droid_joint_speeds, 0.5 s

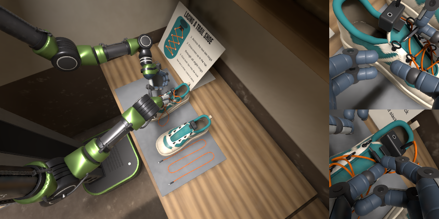R joints -15 -7 104 24 -77 26, 539 -58 137, 79 20 -58, 60 -49 64, 0, tips 0 -8 145, 12 4 144, -12 -21 97. L joints -2 15 67 61 -103 15, 560 17 115, 32 -71 -63, -88 -47 8, 14, tips 0 16 129, 12 -15 131, -12 -15 131. Torso joints 743. Base. Camera 356 -367 800, 19 36 -91, 88 -47 0

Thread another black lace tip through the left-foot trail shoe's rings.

[-0.02, -0.02, 0.01, -0.06, 0.05, 0.00, 1.00, 0.000, 0.000, 0.000, 0.000, 0.000, 0.000, 0.000, 0.000, 0.000, 0.02, 0.04, -0.10, 0.05, -0.03, -0.03, 0.89, 0.000, 0.000, 0.000, 0.000, 0.000, 0.000, 0.000, 0.000, 0.000, 0.000, 0.000, 0.000, 0.000]
